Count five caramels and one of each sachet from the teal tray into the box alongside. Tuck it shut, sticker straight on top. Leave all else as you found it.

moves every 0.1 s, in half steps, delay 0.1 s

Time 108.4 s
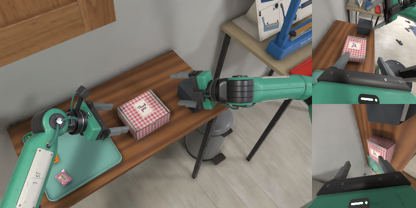C555 R515671388424549542529584454088e639678393 L470672361568557546556500417088e424659244

hold
hold
hold
hold
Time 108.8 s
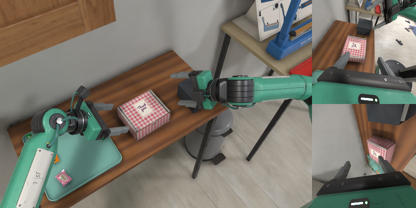C555 R515671388424549542529584454088e639678393 L470672361568557546556500417088e424659245

hold
hold
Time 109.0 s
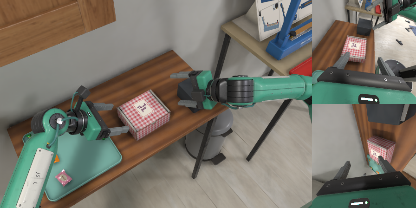C555 R515671388424549542529584454088e639678393 L470672361568557546556500417088e424659245

hold
hold
hold
hold
hold
hold
hold
R501498498
done
